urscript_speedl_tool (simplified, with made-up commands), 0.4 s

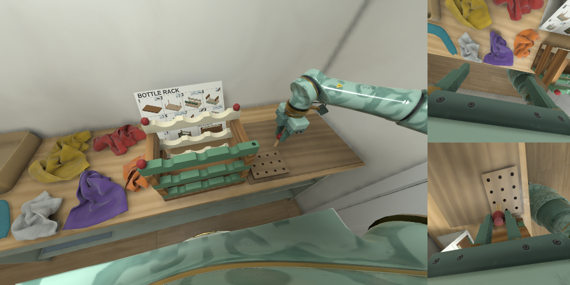R 263 430 361, 0 100 1, 20 0 -98, 24. L -530 176 241, 0 100 0, 98 0 20, 110. Base. Camera 647, 0 80 61, 100 0 0

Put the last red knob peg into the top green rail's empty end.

right: speedl(in_tool([-0.127, 0.057, -0.184, 0.02, 0.01, 0.00]), a=5)
right: rq_move(254)
left: speedl(in_tool([0.000, 0.000, 0.000, 0.00, 0.00, 0.00]), a=5)
left: rq_move(0)
set_base([0.000, 0.000, 0.000])
